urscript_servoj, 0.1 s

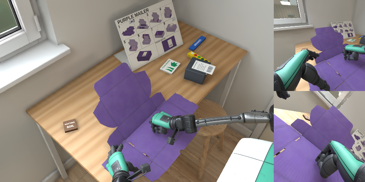R joints 81 58 -96 103 27 -33 62, 597 -184 25, 25 7 -97, 92 30 26, 0, tips 21 43 81, 18 42 122, 6 44 75, -10 40 66, -22 39 59. L joints 39 44 -50 124 16 -52 81, 509 17 108, 23 -57 -79, -97 -5 -25, 96, tips 15 12 123, 21 -105 124, 4 -107 125, -12 -107 122, -28 -104 102. Torso joints 204. Base. Camera 95 283 1014, 55 -40 -73, -59 -81 0
servoj([1.4161, 1.0112, -1.6698, 1.7993, 0.4691, -0.5797, 1.0846]) # right
rq_move(255) # right
set_thumb([0.021, 0.043, 0.081]) # right
set_index([0.018, 0.042, 0.122]) # right
set_middle([0.006, 0.044, 0.075]) # right
set_ring([-0.010, 0.040, 0.066]) # right
set_little([-0.022, 0.039, 0.059]) # right
servoj([0.6816, 0.7652, -0.8778, 2.1710, 0.2718, -0.9004, 1.4055]) # left
rq_move(0) # left
set_thumb([0.015, 0.012, 0.123]) # left
set_index([0.021, -0.105, 0.124]) # left
set_middle([0.004, -0.107, 0.125]) # left
set_ring([-0.012, -0.107, 0.122]) # left
set_little([-0.028, -0.104, 0.102]) # left
set_torso([0.204])
set_base([0.000, 0.000, 0.0000])

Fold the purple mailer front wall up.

servoj([1.5601, 0.9792, -1.7755, 1.7275, 0.8430, -0.5509, 0.7777]) # right
set_thumb([0.021, 0.044, 0.080]) # right
set_index([0.018, 0.044, 0.123]) # right
servoj([0.6646, 0.6969, -0.9400, 2.2122, 0.0898, -1.0318, 1.3972]) # left
set_middle([0.004, -0.106, 0.126]) # left
